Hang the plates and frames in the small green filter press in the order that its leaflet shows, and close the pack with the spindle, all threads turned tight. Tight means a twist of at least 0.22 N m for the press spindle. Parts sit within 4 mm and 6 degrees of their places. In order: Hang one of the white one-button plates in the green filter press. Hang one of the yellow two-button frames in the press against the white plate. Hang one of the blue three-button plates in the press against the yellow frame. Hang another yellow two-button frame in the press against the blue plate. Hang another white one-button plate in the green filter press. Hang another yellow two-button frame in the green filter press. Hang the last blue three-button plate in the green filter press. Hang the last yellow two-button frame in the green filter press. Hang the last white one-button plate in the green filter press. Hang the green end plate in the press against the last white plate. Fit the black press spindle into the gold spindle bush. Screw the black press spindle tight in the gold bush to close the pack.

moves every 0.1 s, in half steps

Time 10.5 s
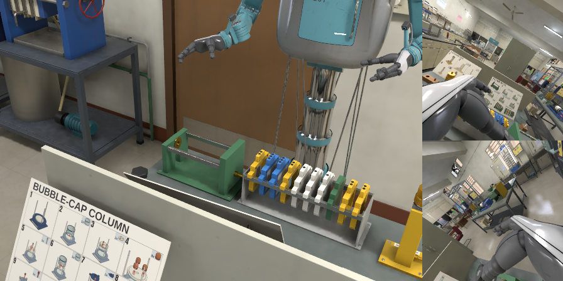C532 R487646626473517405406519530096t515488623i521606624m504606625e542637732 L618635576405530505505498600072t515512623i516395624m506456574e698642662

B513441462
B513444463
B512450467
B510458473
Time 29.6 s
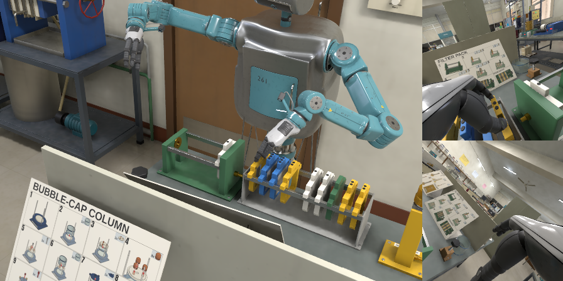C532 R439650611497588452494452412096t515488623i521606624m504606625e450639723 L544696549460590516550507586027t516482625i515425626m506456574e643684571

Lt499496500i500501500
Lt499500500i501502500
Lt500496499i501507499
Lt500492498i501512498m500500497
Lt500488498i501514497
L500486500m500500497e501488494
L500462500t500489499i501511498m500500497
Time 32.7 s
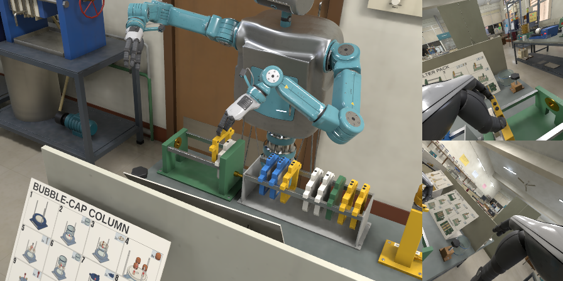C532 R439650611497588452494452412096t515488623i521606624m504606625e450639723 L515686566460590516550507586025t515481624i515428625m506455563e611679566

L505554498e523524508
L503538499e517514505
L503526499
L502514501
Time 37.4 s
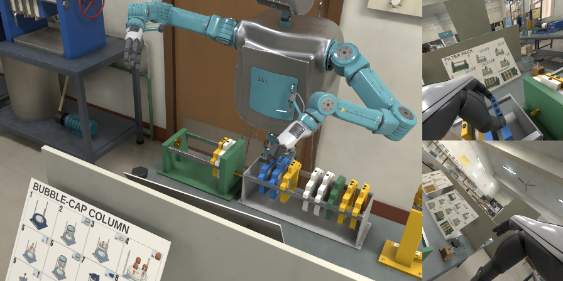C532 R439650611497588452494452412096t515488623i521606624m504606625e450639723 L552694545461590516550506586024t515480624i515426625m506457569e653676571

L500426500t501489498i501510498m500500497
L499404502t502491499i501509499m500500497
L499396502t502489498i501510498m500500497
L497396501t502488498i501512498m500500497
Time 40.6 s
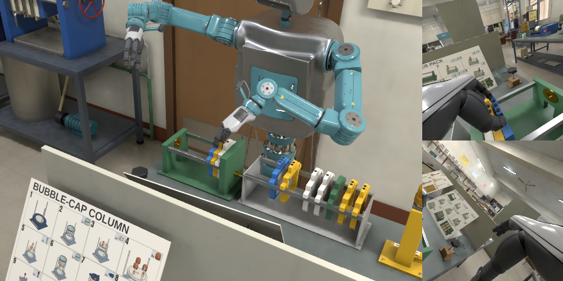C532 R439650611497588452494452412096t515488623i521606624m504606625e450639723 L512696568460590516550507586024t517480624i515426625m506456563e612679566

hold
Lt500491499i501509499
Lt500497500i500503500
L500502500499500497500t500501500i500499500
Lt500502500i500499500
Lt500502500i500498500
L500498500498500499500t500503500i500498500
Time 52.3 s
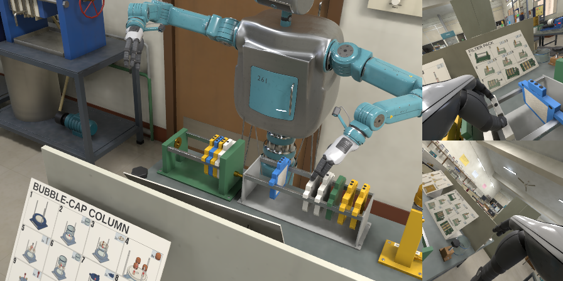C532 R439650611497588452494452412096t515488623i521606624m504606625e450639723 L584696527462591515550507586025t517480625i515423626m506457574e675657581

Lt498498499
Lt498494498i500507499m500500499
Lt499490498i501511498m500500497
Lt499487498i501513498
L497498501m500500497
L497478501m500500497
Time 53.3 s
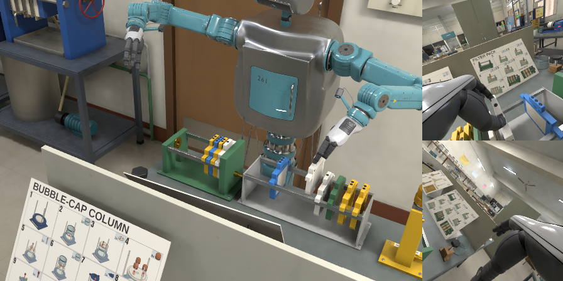C532 R439650611497588452494452412096t515488623i521606624m504606625e450639723 L583678527462591514550507586024t516479625i515425625m506457567e674655579

L480392511t501488498i501512498m500500497e472484475
L460404522m500500497
L439420535m500499498
L422448545m500499498
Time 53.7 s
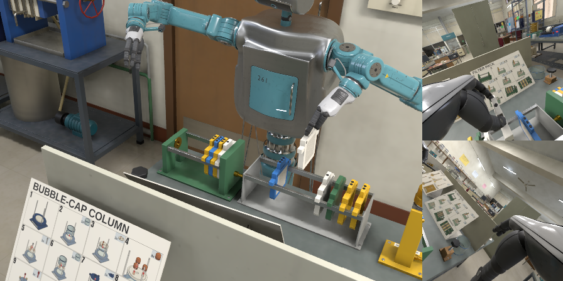C532 R439650611497588452494452412096t515488623i521606624m504606625e450639723 L573659533462591515550507586024t516479625i515425625m507456564e665652572

L410470553
L406488557
L406496557e425492468
L404498557e421490471
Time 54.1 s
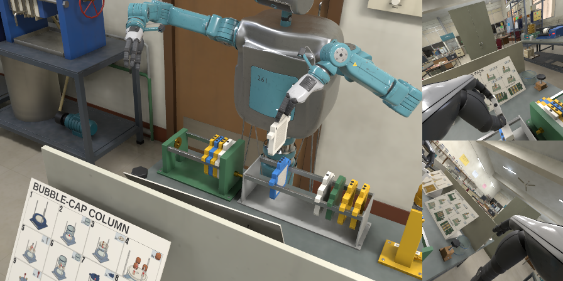C532 R439650611497588452494452412096t515488623i521606624m504606625e450639723 L553656544462591515550507586024t516479625i515425625m507456563e649651564

L404498557e415490474
L403500558
L406500557
L406500557
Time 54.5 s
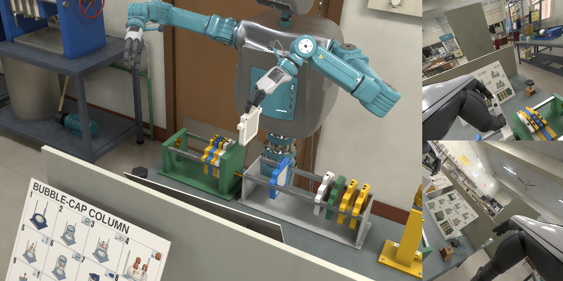C532 R439650611497588452494452412096t515488623i521606624m504606625e450639723 L532657556462591515550507586024t516479625i515425625m507456563e630649560

L404500557
L404500557
L406502556e405484514
L412516553e414490518
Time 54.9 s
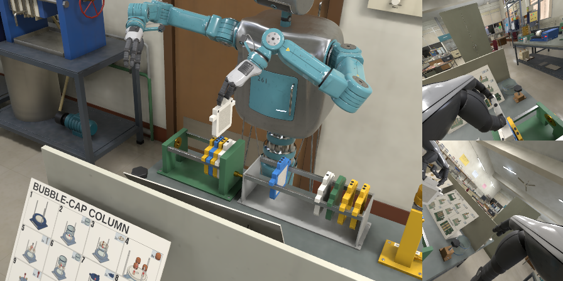C532 R439650611497588452494452412096t515488623i521606624m504606625e450639723 L512657568462592515550507586024t516479625i515425625m507456563e608647561

L423532547e429504519
L451542529
L479540513
L497528503
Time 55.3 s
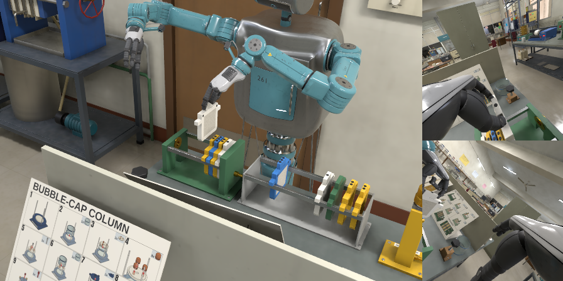C532 R439650611497588452494452412096t515488623i521606624m504606625e450639723 L503666574462591515550507586024t516479625i515425625m507456563e598649563

hold
hold
hold
L503524499
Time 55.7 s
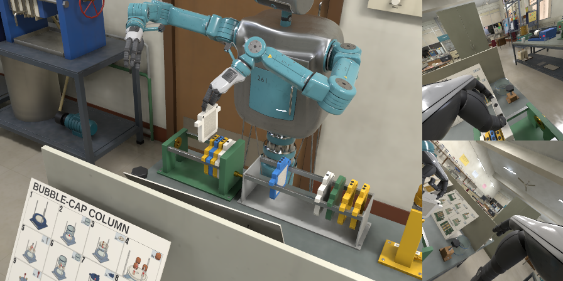C532 R439650611497588452494452412096t515488623i521606624m504606625e450639723 L503666574462591514550507586024t516479625i515425625m507456563e598650563

L503552497
L506580496
L508598497e523552497
L508598497
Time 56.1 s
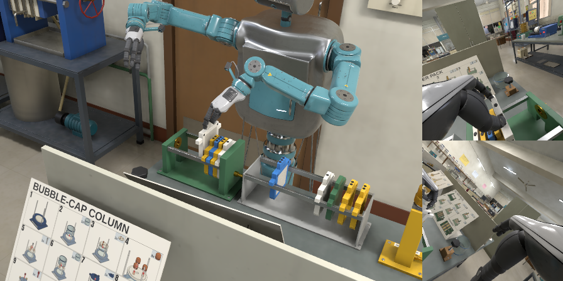C532 R439650611497588452494452412096t515488623i521606624m504606625e450639723 L504685573462591515550507586024t516479625i515425625m507456563e601659563

L508584497t502488497m500499500
L505560498
L505538498
L503518499
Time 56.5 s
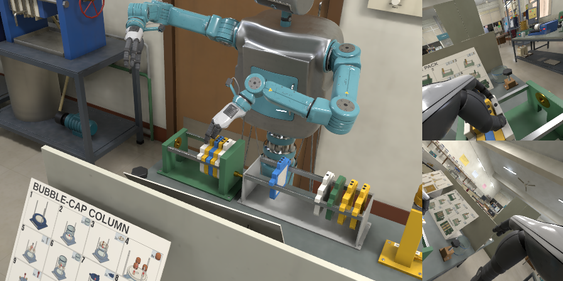C532 R439650611497588452494452412096t515488623i521606624m504606625e450639723 L505696572462591515550507586024t517479624i515425625m506455563e605667563

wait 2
Lt500491499i501509499
L500502500499500497500t500497500i500503500
Lt500501500i500499500
Lt500501500i500499500
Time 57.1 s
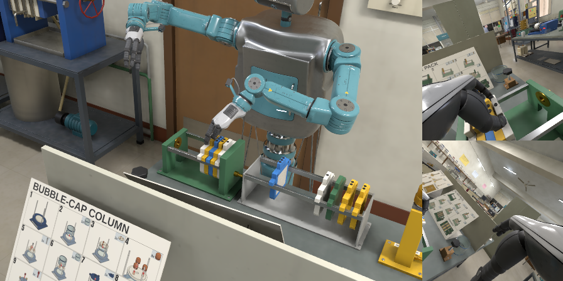C532 R439650611497588452494452412096t515488623i521606624m504606625e450639723 L505696572463592514550507586025t517480624i515424626m506455563e605667563

Lt500502500i500498500
L500498500499500497500t500503500i500498500
L503480499t499507500i500495500m500501502
L512462492500500500500t498507500i500496500m500501505
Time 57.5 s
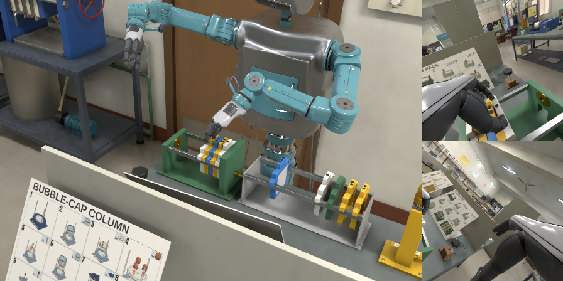C532 R439650611497588452494452412096t515488623i521606624m504606625e450639723 L506693572464592514550507586032t517484624i515420625m506455564e604666563

L544464473t498504500i500498500m500500506e546478485
L574478455m500500506e581482483
L589490445m500500506e601490487
L594496444m500501505
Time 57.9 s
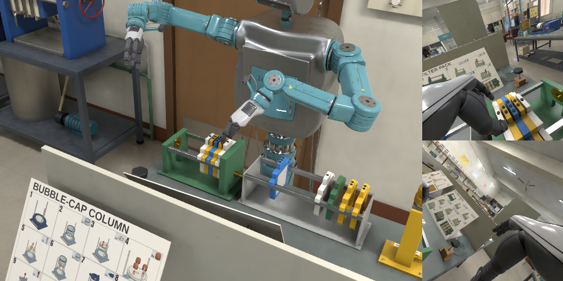C532 R439650611497588452494452412096t515488623i521606624m504606625e450639723 L522689563463592514550507586035t515487624i515419625m506456571e619663560

L594502444
L594502444
L594500444m500500501
L594500444
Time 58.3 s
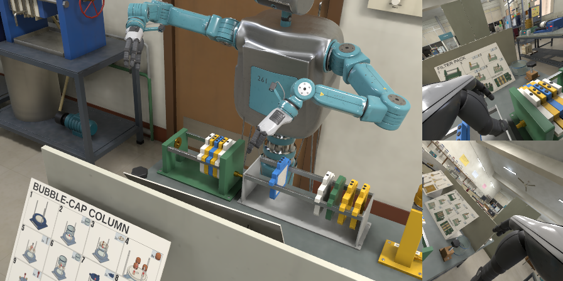C532 R439650611497588452494452412096t515488623i521606624m504606625e450639723 L542689551463592514550507586034t515487624i515419625m506456574e641662563

L594498443e594480529
L594500443e590476534
L594500443e584476538
L594500444
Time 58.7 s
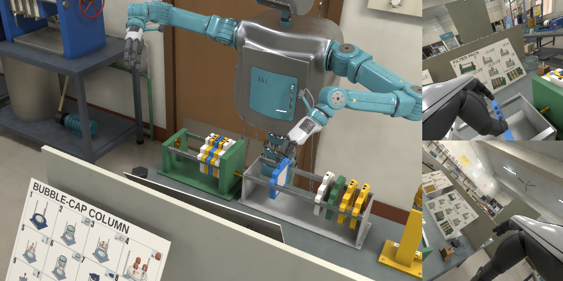C532 R439650611497588452494452412096t515488623i521606624m504606625e450639723 L562689539463592514550507586034t515487624i515419625m506456574e661658570

L594500444
L594500444
L594500444
L594500443
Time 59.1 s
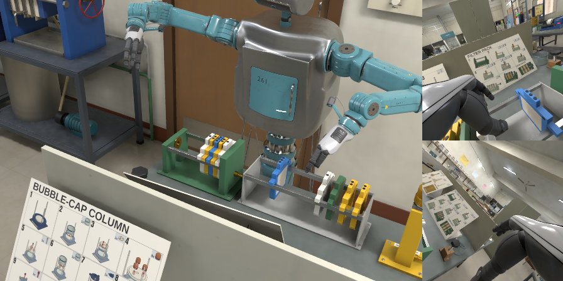C532 R439650611497588452494452412096t515488623i521606624m504606625e450639723 L582689527463592514550507586034t515487624i515419625m506456574e673654579

L594500443
L594502444
L587510448
L579518453
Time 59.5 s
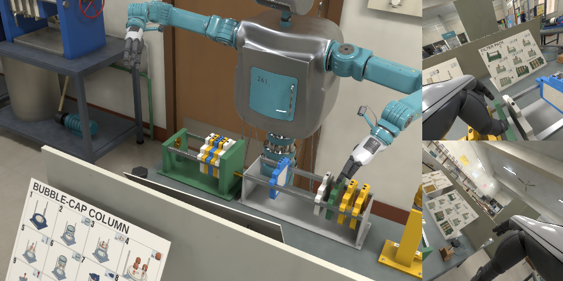C532 R439650611497588452494452412096t515488623i521606624m504606625e450639723 L601690516463592514550507586034t515487624i515419625m506456574e679652584

L552530470499500497500
L523538486
L506526496
hold
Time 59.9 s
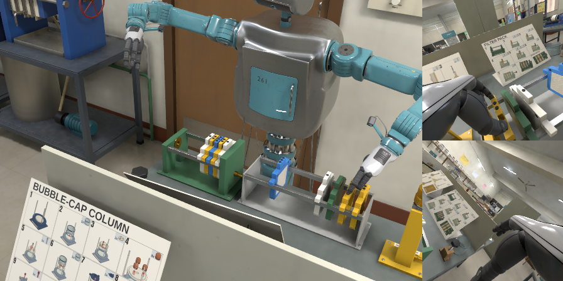C532 R439650611497588452494452412096t515488623i521606624m504606625e450639723 L607696513464592514550507586034t516487624i515419625m506456574e679653585

L500502500
hold
Lt499497500i500503500
Lt499495500i500505500
Li500505500
Li500505500
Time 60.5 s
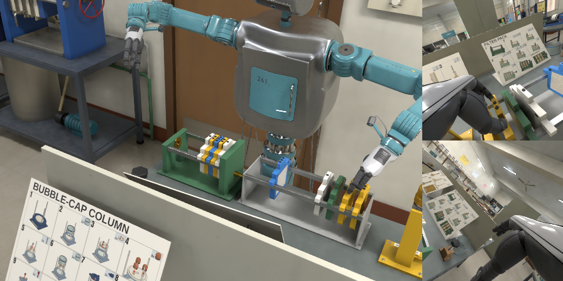C532 R439650611497588452494452412096t515488623i521606624m504606625e450639723 L607696513464592514550506586029t516484624i515424626m506456574e679653585

Lt499496500i500506500
Lt499496500i500501500
hold
Lt500496500
Li501507499
Lt500493499i501512498m500500497
L498498499t500489498i502515497
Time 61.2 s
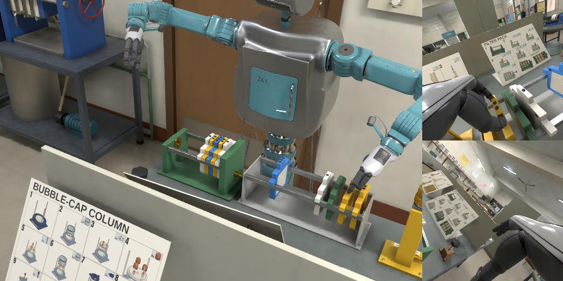C532 R439650611497588452494452412096t515488623i521606624m504606625e450639723 L607696513464592514550506586025t516481625i515426625m507456574e679653585

L498478499m500500497
L500450500t500490498i501511498m500500497
L500418500t500493499i500506499m500500497
L500398500m500500497
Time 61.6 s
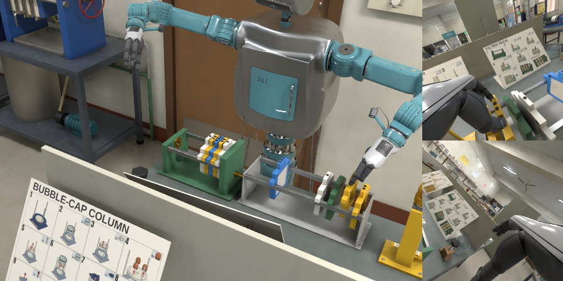C532 R439650611497588452494452412096t515488623i521606624m504606625e450639723 L607686513464592514550507586025t515482624i515427625m507456569e679652585

L500390500t501492499i501507499m500500497
L497390503t501491499i501509499m500500497
L479398513t501490499i501510499m500500497e479484478
L457412525t501488498i501511498m500500497
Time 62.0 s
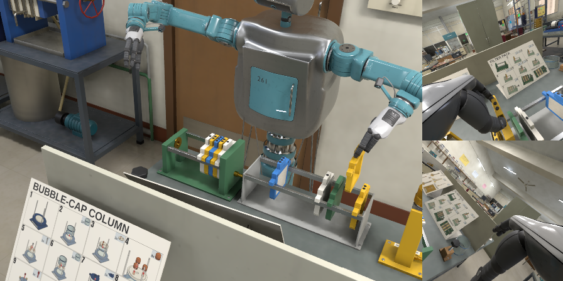C532 R439650611497588452494452412096t515488623i521606624m504606625e450639723 L605664514464592514550507586025t515482624i515427625m507456566e675649581

L431444540t501487498i502512498
L413478552m500499498
L406496556
L406500557
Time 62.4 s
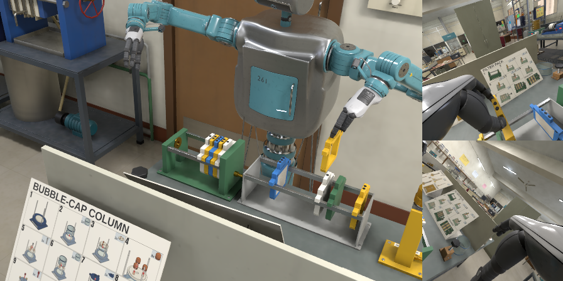C532 R439650611497588452494452412096t515488623i521606624m504606625e450639723 L588656524465593514550507586025t515481624i515427626m507455563e670648576

L404500557
L404500557
L404500557e446492468
L406500557
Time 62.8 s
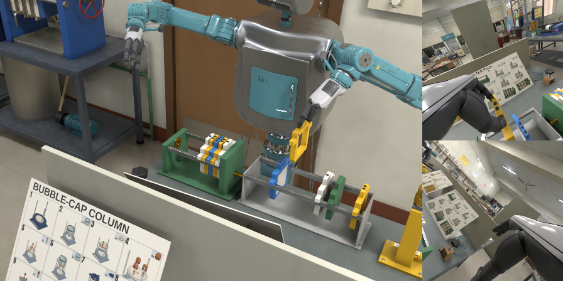C532 R439650611497588452494452412096t515488623i521606624m504606625e450639723 L567656536465592514550506586025t515481624i515427626m507455563e659648569

L405498559499502502500
L404500557
L404500557
L404500557e412486477
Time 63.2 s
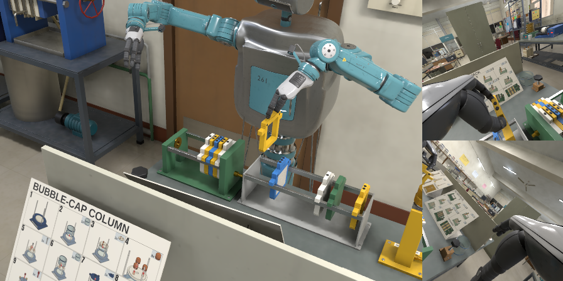C532 R439650611497588452494452412096t515488623i521606624m504606625e450639723 L547656548464592514551507586025t515481624i515427626m507455563e643646562

L406500557e407482484
L406498557e402482490
L406498557e401484497
L406500557e398486504
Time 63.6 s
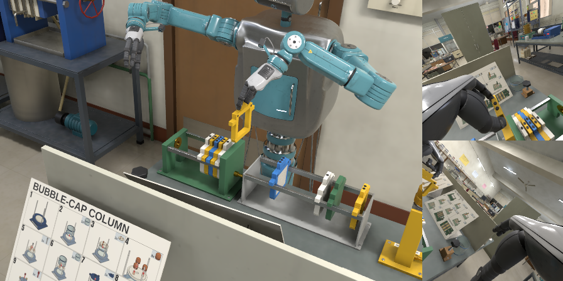C532 R439650611497588452494452412096t515488623i521606624m504606625e450639723 L526656560464592514551507586025t515481624i515427626m507455563e622643560

L404500557e399484511
L406502556t502487498e403482519
L413518552
L423532547
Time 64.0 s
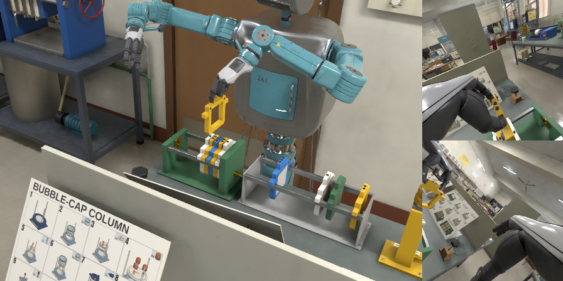C532 R439650611497588452494452412096t515488623i521606624m504606625e450639723 L506658572464592514551507586025t516481625i515427626m507455563e601640563

L451544529
L479542513
L497528503
hold
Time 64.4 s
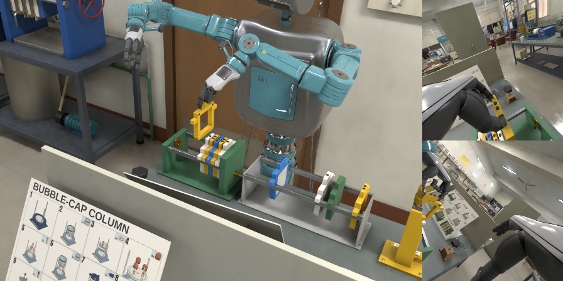C532 R439650611497588452494452412096t515488623i521606624m504606625e450639723 L499665576464592514551507586025t516481625i515427626m507455563e595644565

hold
hold
L503516499
L503534497
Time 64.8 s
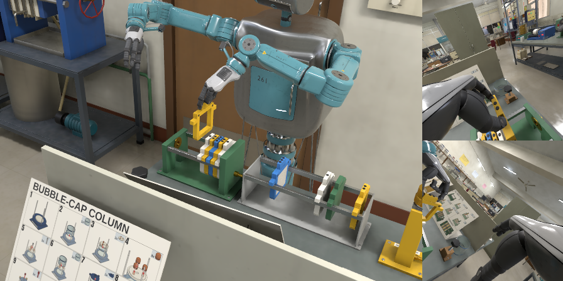C532 R439650611497588452494452412096t515488623i521606624m504606625e450639723 L500667576464592514551507586025t516481625i515427626m507455563e596645564

L503558497
L506576496e513538495
L506586496e516542494
L506584496e514544497
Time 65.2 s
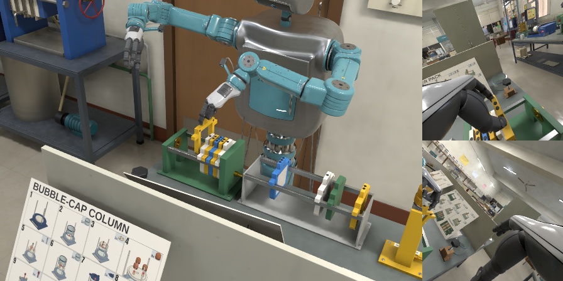C532 R439650611497588452494452412096t515488623i521606624m504606625e450639723 L501682575464592513551507586025t516481625i515427626m507455563e598653563

L506572496e512540498
L505554498
L504540500
L503526499
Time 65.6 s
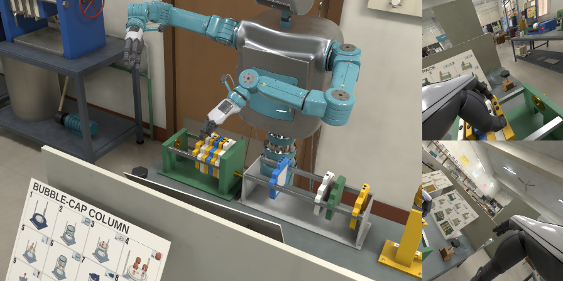C532 R439650611497588452494452412096t515488623i521606624m504606625e450639723 L502695574464592514551507586025t516481625i515427626m507455563e600660563

hold
L500504500
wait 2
Lt501491498i501510498
L500504500499500497500t500497500i500503500
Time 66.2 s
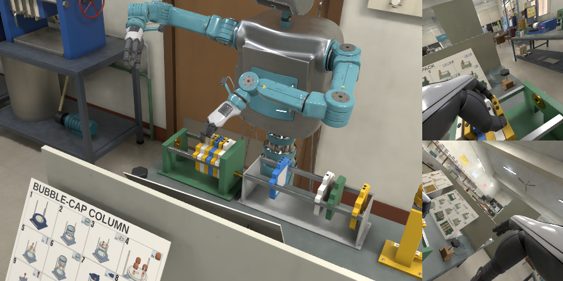C532 R439650611497588452494452412096t515488623i521606624m504606625e450639723 L502696574464592514551507586025t517481624i515427626m507455563e600661563

Lt500501500i500499500
L500502500t500502500i500499500
Lt500502500i500498500
L500498500t499503500i500498500
L503482499498500499500t499506500i500494500m500500502
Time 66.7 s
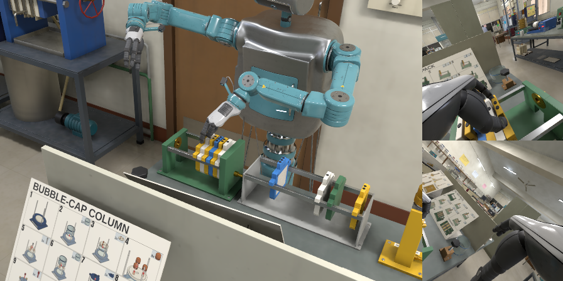C532 R439650611497588452494452412096t515488623i521606624m504606625e450639723 L502696574465593513551507586028t517483624i515424626m507455563e600661563

L512464492t498507500m500501505
L542464474500500500500t499504500m500500506
L570476458502500501500t499501500m500500506e580486480
L587490448m500500506e599492482
